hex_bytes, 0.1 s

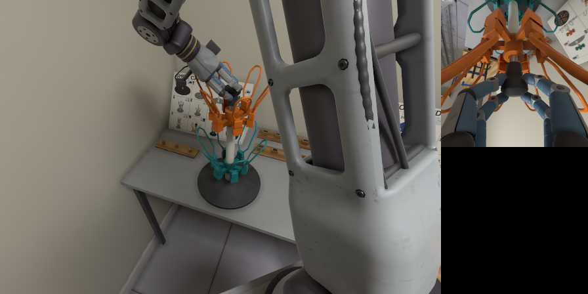R 32 296 548, 66 73 18, -26 1 97, 25, tips 19 -20 145, 18 21 145, -18 18 146, -18 -19 146. Base. Head -19 44. Camera 698, 0 69 72, 100 0 0

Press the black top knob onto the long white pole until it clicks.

8377F9833800800800EBE800800800800800800800800800800800800800800800800800
